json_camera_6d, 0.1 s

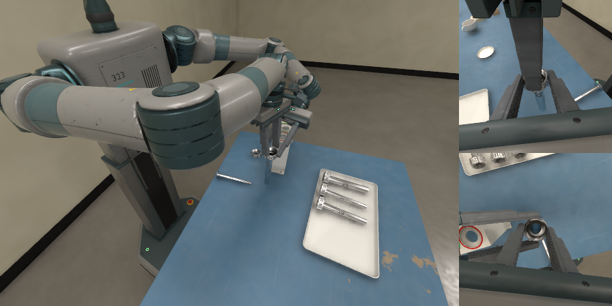R 137 -17 684, 13 75 65, -74 51 -45, 42. L 145 -10 698, -51 86 -9, -77 -40 50, 46. Base. Camera 690, -4 -74 -68
{"right": {"position": [0.137, -0.017, 0.684], "rotation": [0.664, 0.419, -0.619, -0.737, 0.506, -0.448], "gripper": 0.042}, "left": {"position": [0.145, -0.010, 0.698], "rotation": [-0.386, -0.323, -0.864, -0.769, -0.404, 0.495], "gripper": 0.046}, "base": [0.000, 0.000, 0.000]}

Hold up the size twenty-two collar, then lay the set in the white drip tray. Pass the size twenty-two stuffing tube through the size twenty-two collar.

{"right": {"position": [0.137, -0.020, 0.681], "rotation": [0.664, 0.419, -0.619, -0.737, 0.506, -0.448], "gripper": 0.042}, "left": {"position": [0.145, -0.011, 0.698], "rotation": [-0.386, -0.324, -0.864, -0.769, -0.404, 0.495], "gripper": 0.036}, "base": [0.000, 0.000, 0.000]}
